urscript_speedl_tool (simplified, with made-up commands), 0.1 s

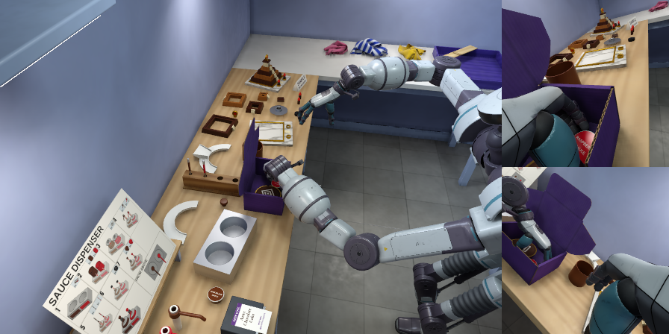R 294 1014 1476, -10 99 0, -99 -10 -5, 119, tips 21 -14 152, 30 129 153, 6 129 155. L 111 1206 1269, 22 97 12, 46 1 -89, 62, tips 21 -15 153, 30 -98 155, 5 -97 155. Base. Camera 1234, -1 66 75, 100 1 0

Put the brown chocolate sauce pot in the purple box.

right: speedl(in_tool([0.000, 0.000, 0.000, 0.00, 0.00, 0.00]), a=5)
right: rq_move(0)
right: set_thumb([0.000, 0.000, 0.000])
right: set_index([0.000, 0.000, 0.000])
right: set_middle([0.000, 0.000, 0.000])
left: speedl(in_tool([0.000, 0.000, 0.000, 0.00, 0.00, 0.00]), a=5)
left: rq_move(113)
left: set_thumb([-0.001, -0.029, 0.000])
left: set_index([0.000, 0.000, 0.000])
left: set_middle([0.000, 0.000, 0.000])
set_base([0.000, 0.000, 0.00])
